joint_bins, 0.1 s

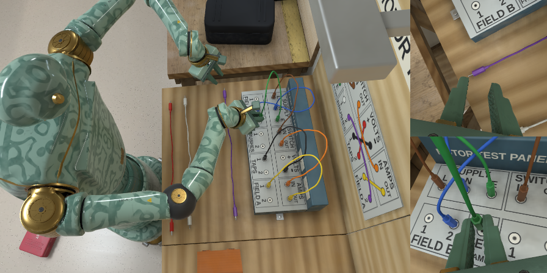R joints 89 2 -96 70 60 -61 78, 647 94 103, 64 30 -71, 41 -91 -1, 12. L joints 106 55 -100 119 98 -89 52, 513 239 157, 36 0 -93, -61 -75 -24, 26. Torso joints 283. Base. Camera 513 -391 1109, -5 39 -92, 100 -6 -8

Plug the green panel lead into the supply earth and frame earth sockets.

127 127 127 127 127 128 128 0 128 128 128 128 128 128 128 60 128 128 128 128
